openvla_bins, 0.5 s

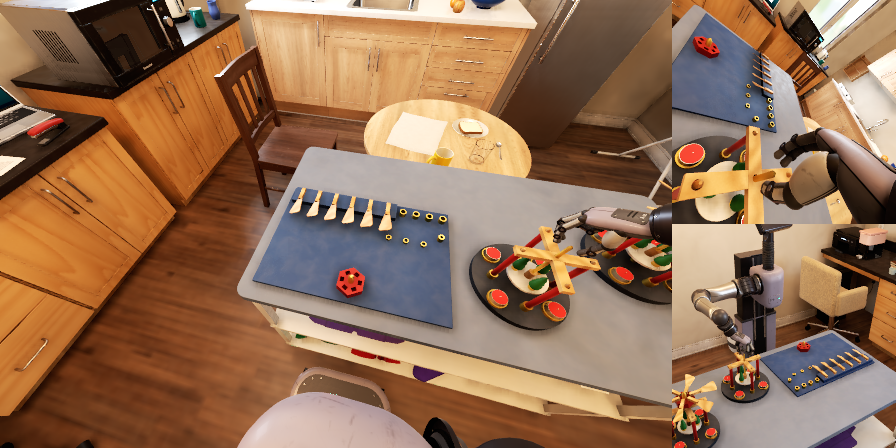R 469 41 478, 1 59 81, -55 -67 50, 28, tips 12 19 105, 20 60 106, 6 59 105, -9 34 55. Base. Camera 606, 0 -59 -81

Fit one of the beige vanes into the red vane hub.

128 127 126 128 128 128 77 128 128 128 128 127 128 128 128 128 128 128 128 128 128 128
